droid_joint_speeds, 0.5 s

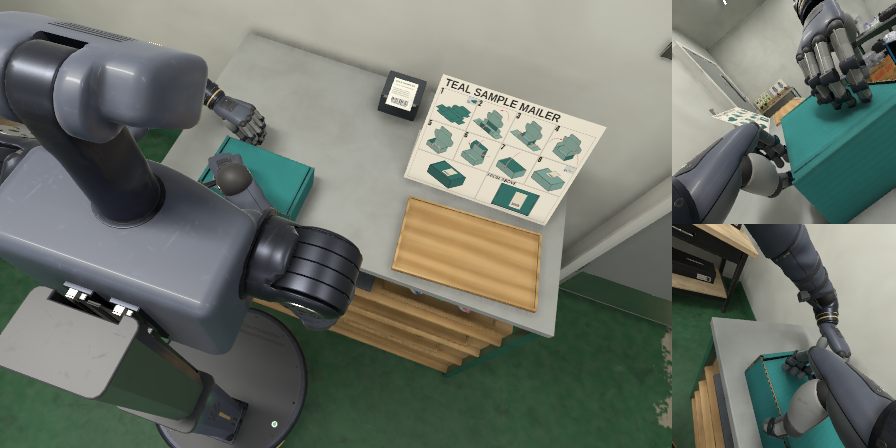R joints 8 4 -54 113 -2 -74 16, 366 100 910, 6 4 -100, 76 65 7, 74, tips 15 3 124, 21 91 125, 4 91 126, -12 92 122, -28 93 108. L joints 40 17 -31 44 99 -87 -103, 534 96 880, -9 -49 -87, 16 85 -50, 11, tips 15 -34 125, 21 -60 126, 4 -60 126, -13 -60 122, -28 -62 109. Torso joints 817. Base. Camera -135 -267 1856, 46 6 -88, 31 -95 10

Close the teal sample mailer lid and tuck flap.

[-0.09, 0.08, 0.03, 0.12, -0.06, 0.00, 0.06, 0.24, 0.000, 0.000, 0.000, 0.000, 0.000, 0.000, 0.000, 0.000, 0.000, 0.000, 0.000, 0.000, 0.000, 0.000, 0.000, 0.00, -0.07, -0.04, 0.04, -0.04, 0.00, 0.02, 0.89, 0.000, 0.000, 0.000, -0.001, 0.003, -0.001, 0.000, 0.000, 0.000, 0.000, 0.000, 0.000, 0.000, 0.000, 0.000, 0.000, 0.024, 0.001, 0.141]
